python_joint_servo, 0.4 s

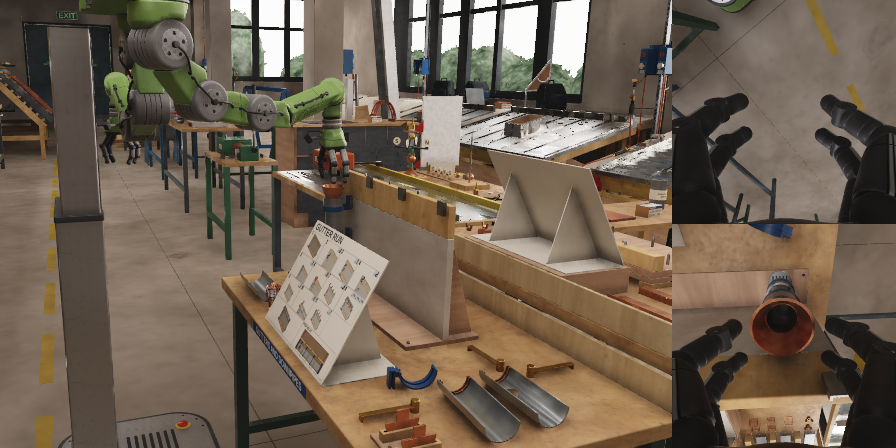R joints -26 40 27 38 136 127 71, 621 64 341, 6 4 -100, 0 100 4, 76, tips 19 -46 146, 18 46 146, -18 46 147, -18 -46 147. L joints 97 -18 75 62 104 165 -28, 32 589 345, -1 0 -100, -82 57 0, 66, tips 19 41 146, 18 -41 146, -18 -40 147, -18 41 147. Torso joints 822. Base. Camera -122 -1786 647, 37 90 -22, 93 -37 2
right.servo_j([-0.445, 0.696, 0.473, 0.671, 2.367, 2.209, 1.234])
right.gripper.move(0.076)
right.move_thumb(0.019, -0.046, 0.146)
right.move_index(0.018, 0.046, 0.146)
right.move_middle(-0.018, 0.046, 0.147)
right.move_ring(-0.018, -0.046, 0.147)
left.servo_j([1.697, -0.319, 1.304, 1.079, 1.823, 2.881, -0.480])
left.gripper.move(0.066)
left.move_thumb(0.019, 0.041, 0.146)
left.move_index(0.018, -0.041, 0.146)
left.move_middle(-0.018, -0.040, 0.147)
left.move_ring(-0.018, 0.041, 0.147)
torso.move(0.822)
base.move(0.000, 0.000, 0.000)

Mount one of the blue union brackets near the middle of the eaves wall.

right.servo_j([-0.530, 0.391, 0.666, 0.947, 2.258, 2.316, 1.398])
right.gripper.move(0.043)
right.move_thumb(0.019, -0.030, 0.147)
right.move_index(0.018, 0.031, 0.147)
right.move_middle(-0.018, 0.032, 0.146)
right.move_ring(-0.018, -0.029, 0.147)
left.servo_j([1.698, -0.320, 1.305, 1.079, 1.824, 2.881, -0.481])
left.gripper.move(0.065)
